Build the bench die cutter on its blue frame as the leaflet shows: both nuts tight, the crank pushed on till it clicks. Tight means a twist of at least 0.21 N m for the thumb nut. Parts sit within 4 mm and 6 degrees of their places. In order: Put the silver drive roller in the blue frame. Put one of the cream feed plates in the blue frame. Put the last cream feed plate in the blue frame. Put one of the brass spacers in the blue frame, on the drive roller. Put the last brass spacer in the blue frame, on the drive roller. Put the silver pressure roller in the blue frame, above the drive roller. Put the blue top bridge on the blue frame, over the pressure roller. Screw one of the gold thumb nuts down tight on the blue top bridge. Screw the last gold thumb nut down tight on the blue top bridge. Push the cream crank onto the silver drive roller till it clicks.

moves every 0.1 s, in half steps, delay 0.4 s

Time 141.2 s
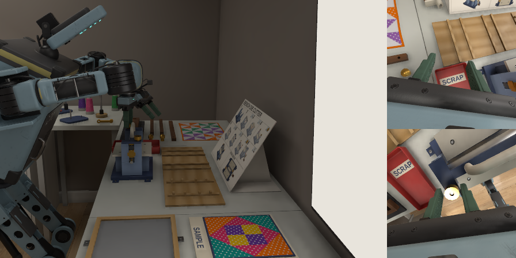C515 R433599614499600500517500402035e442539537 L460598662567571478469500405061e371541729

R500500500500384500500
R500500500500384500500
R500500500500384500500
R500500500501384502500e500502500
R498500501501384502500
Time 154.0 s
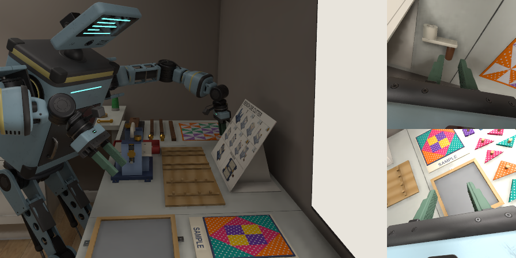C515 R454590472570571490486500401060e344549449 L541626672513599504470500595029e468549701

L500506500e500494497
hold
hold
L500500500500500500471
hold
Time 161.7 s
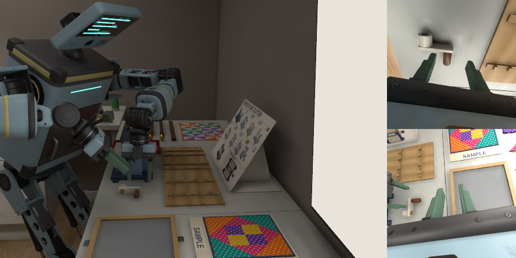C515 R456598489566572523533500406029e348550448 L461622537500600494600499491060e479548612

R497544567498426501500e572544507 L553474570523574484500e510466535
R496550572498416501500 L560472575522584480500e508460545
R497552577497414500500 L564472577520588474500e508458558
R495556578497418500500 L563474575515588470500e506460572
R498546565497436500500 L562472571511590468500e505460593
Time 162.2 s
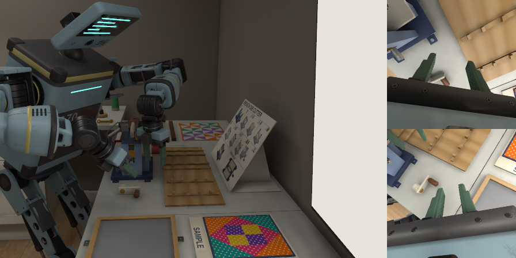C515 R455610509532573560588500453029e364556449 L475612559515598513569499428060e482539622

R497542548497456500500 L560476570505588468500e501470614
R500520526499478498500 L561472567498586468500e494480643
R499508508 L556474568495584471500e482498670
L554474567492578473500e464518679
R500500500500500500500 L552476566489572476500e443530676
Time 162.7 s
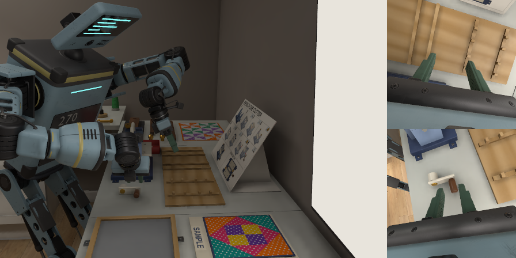C515 R455623526493574567599500511029e390564457 L493605579549587495491499400060e483528646

L547478559488560482500e436546653
L537482550490542487500e441554619
L526488533494526492500e459542571
L511498514498512497500
hold
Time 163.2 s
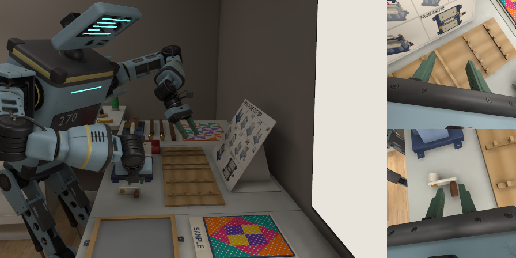C515 R455623526492574567599500512029e391564458 L506599597550573453431500427060e471533692

hold
hold
R499524511497500500500
R497548522496502498500
R498558527
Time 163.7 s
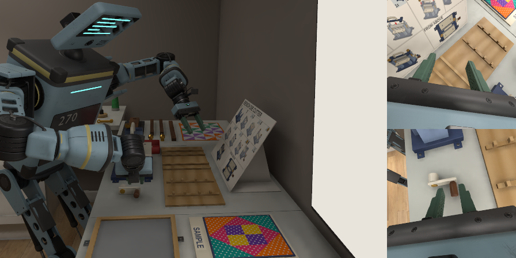C515 R455623526492574567599500512029e391564458 L508598600547570447425500433060e466539701

R499554521
R498538514
R499518506
hold
hold
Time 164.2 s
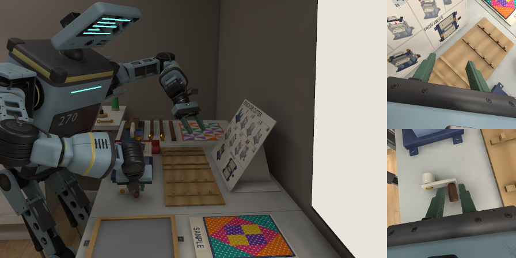C515 R454635531493575566599499511029e393570460 L508598600548571447426500433060e466539701

R500500500500500500471
hold
hold
hold
hold
hold
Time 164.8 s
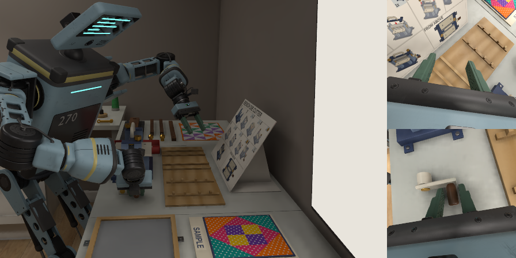C515 R454637532493575565599499511020e394571460 L508598600548571447426500433060e466539701

R501480504500500497500
R504458512501500492500
R509444531502500480500
R511442550503500472500e498474494
R515442560505498468500
R513448561506498469500
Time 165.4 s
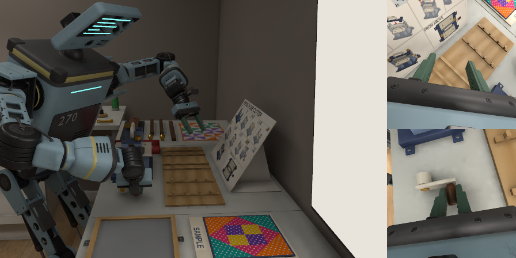C515 R454632533496575566599496511018e393569459 L509598600548571447426500433060e466539701

R511460553505500478500
R509472537503500485500
R505486519
hold
hold
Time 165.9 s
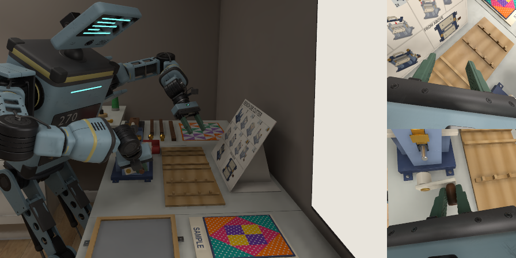C515 R458618548515571569595470511018e394564459 L508598600548571447426500433060e466539701

hold
R498502507499500498500
R497504512
R495504517499500498500
R497502518
R499500518
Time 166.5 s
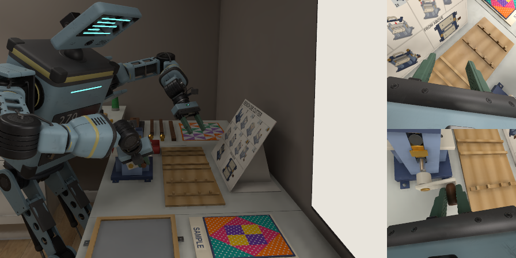C515 R458617551517570569594467511018e395564460 L508598600548571447426500433060e466539701

R498502520
R497502518
R497502515
R497502510
hold
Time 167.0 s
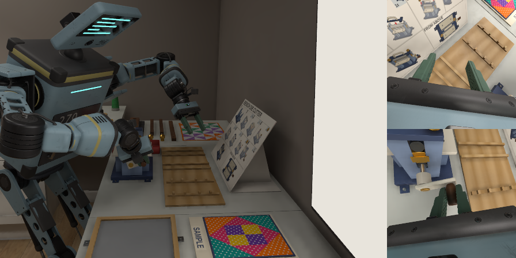C515 R458617556518571569593466511018e398564461 L509598600548571447426500433060e466539701

hold
hold
R503514500498500501508
R503528500e507506505
R503538500499500498500
R497536500
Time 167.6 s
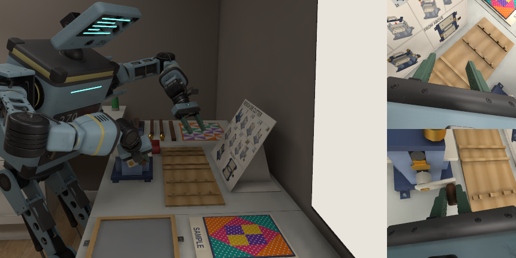C515 R457617558518570569593466511018e399564462 L509598600548571447426500433060e466539701

R492534499
R488532497
R483530498
R478528497
R470526498
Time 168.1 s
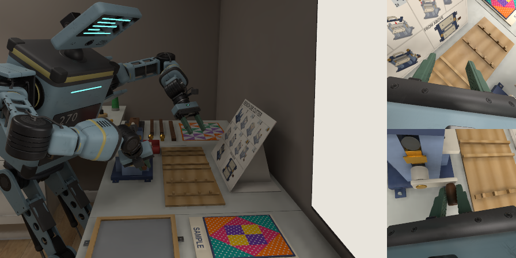C515 R458624558518571568593466510019e399567463 L509598600547571447426500433060e466539701

R468520498
R468514498
R465512497
R466508496
R468504495
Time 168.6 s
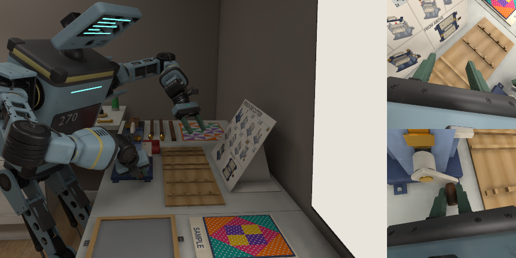C515 R453632557518571568594466510019e397571462 L509598600547571447426500433060e466539701

R479500499
R490500500e499494498
hold
hold
R500500500500500500511
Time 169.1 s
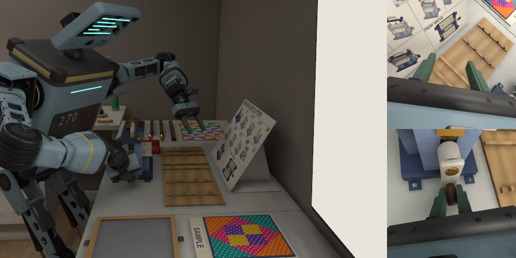C515 R446634556518571568594466510019e392571459 L509598600548571447426500433060e466539701

hold
hold
hold
hold
hold
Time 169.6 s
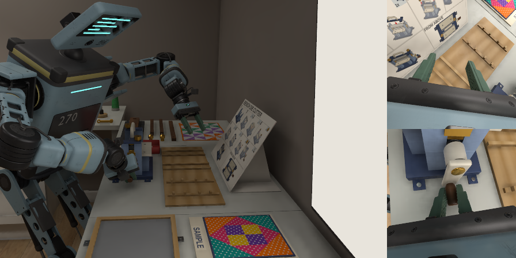C515 R445634557518571568594466511030e392571460 L508598600548571447426500433060e466539701

R498484484
R495468471
R495464471500498503500
R497468477499498508470
R504472492501500524500
R506476508504500540500
R505478516504498543500
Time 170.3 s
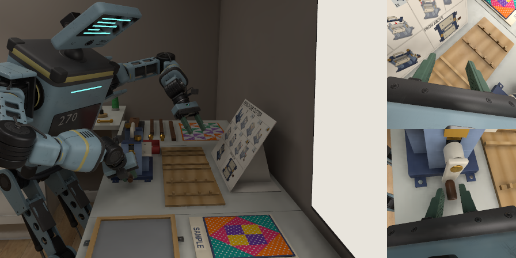C515 R444629553518571568594467511030e388567457 L508598600548571447426500433060e466539701

R505480516503498536500
R503488510502498522500
hold
hold
R497500510e504496502
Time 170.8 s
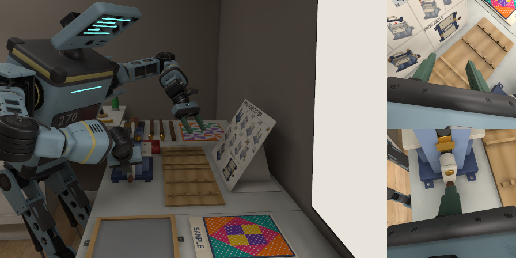C515 R446622553494571570599497512000e396565461 L509598600548571447426500433060e466539701

R498500520e512492506
R498500520
R498500517
R498500514
R498500514
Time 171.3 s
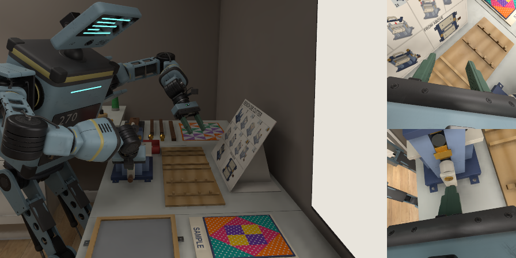C515 R445621555491571570599501512000e399565462 L508598600548571447426500433060e466539701

R498500517
R496500524
R496500527
R494500531503500500500
R494500531
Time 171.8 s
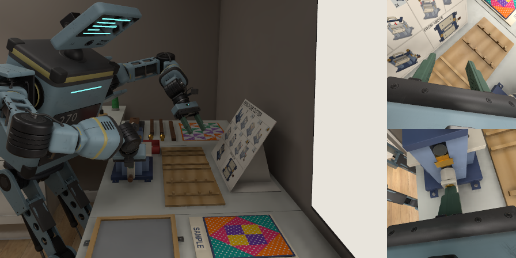C515 R445621558491571569599501512000e401564463 L509598600548571448426500433060e466539701

hold
hold
R495494507
R496488482506498501540
R504484456503498500540
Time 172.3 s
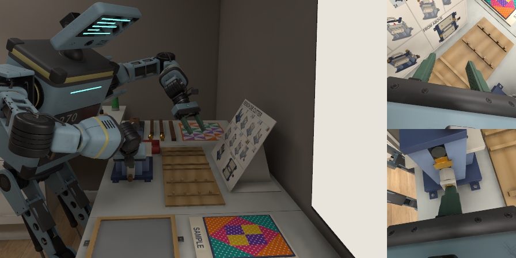C515 R445622559492572569599501511000e402564464 L509598599547571448426501433060e466539701

R510476436502500499540
R517462428500500500540
R521450430500500500540
R525440432500500500540e479468486
R523438433501500502533e484466490
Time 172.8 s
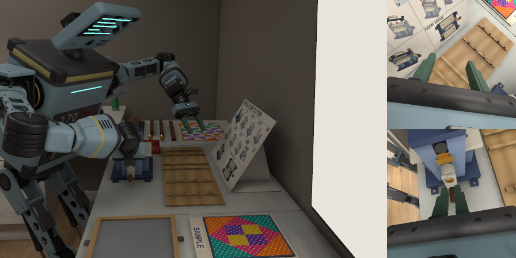C515 R447617548492571570599500512035e396563460 L508598600548571447426500433060e466539701

R520446445
R514462460
R508480481
R503494495
hold
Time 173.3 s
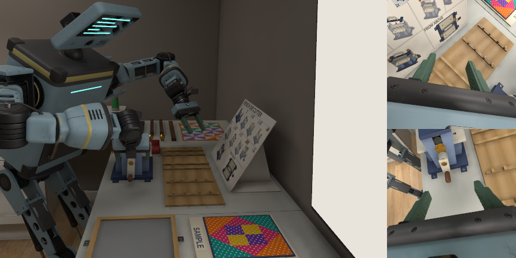C515 R453602531491571570599501512089e390556456 L508598600548571447426500433060e466539701

hold
hold
hold
hold
hold
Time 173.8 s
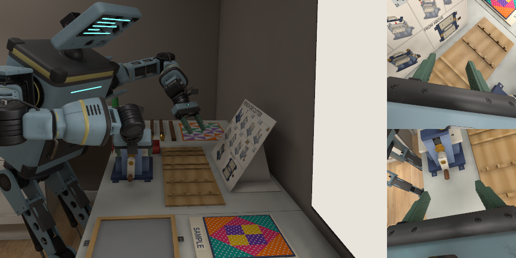C515 R453600530491571570599501512089e390555456 L508598600548571447426500433060e466539701

hold
hold
hold
hold
hold
